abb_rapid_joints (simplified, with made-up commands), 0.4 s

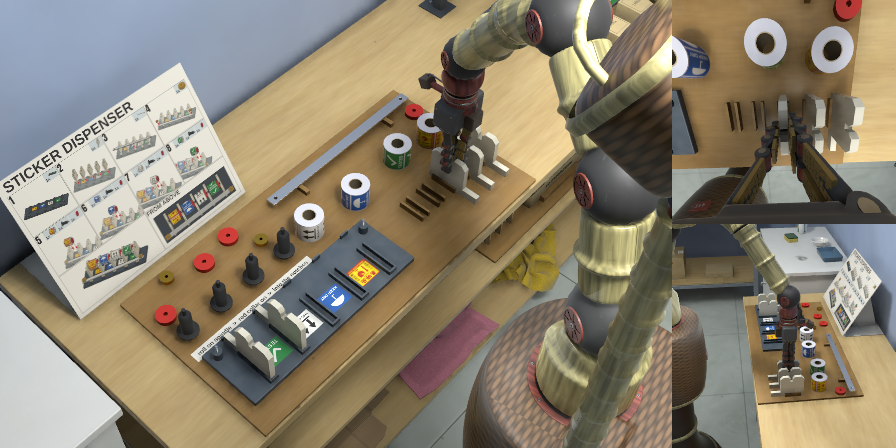R joints 35 19 30 94 0 37 150, 486 -320 78, 0 0 -100, -10 -100 0, 11. Torso joints 246. Base. Camera -102 821 1492, 38 -49 -79, -80 -60 -1
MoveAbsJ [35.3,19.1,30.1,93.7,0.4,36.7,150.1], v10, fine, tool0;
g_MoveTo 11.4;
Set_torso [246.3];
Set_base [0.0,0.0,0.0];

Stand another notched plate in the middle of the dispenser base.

MoveAbsJ [33.4,14.0,28.2,96.1,-0.3,41.5,144.5], v150, fine, tool0;
g_MoveTo 0.3;
